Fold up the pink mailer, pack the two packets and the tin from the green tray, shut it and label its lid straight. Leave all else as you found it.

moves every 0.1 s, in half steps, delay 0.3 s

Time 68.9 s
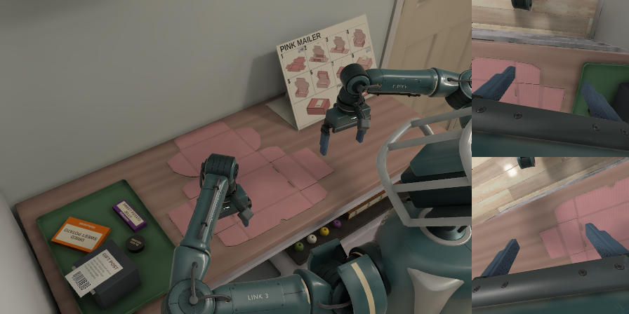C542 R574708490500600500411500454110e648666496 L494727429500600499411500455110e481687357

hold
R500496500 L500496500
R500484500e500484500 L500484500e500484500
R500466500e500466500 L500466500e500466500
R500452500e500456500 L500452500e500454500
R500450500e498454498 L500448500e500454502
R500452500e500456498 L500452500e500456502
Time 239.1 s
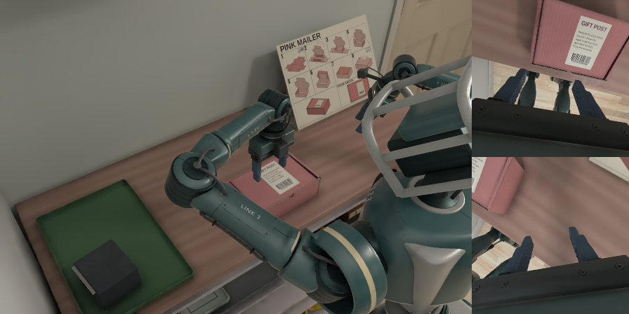C542 R593716525458591501517507598060e685682499 L522709464500600501579499562077e481653402

hold
hold
hold
hold
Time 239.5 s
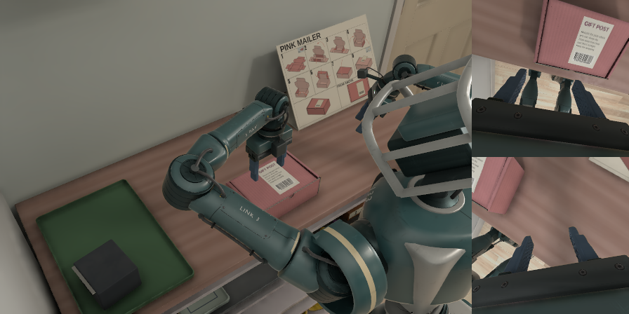C542 R593717525459591501517507598060e685682499 L521708463500600501579499562077e480652400

hold
hold
hold
hold
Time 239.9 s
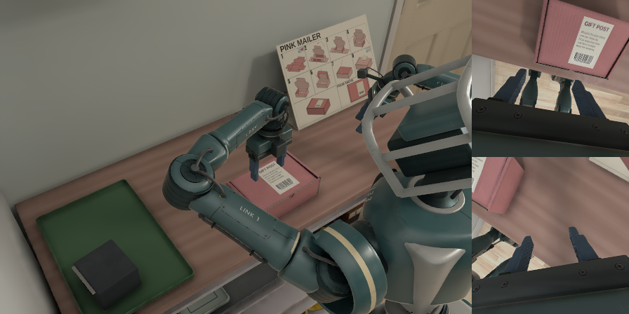C542 R593717525459591501517507598060e685682499 L521708463500600501579499562077e480652400

hold
hold
hold
hold
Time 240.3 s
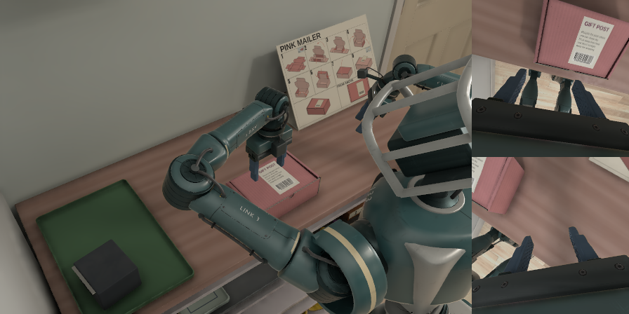C542 R593717525459591501517507598060e685682499 L521708463500600501579499562077e480652400

done
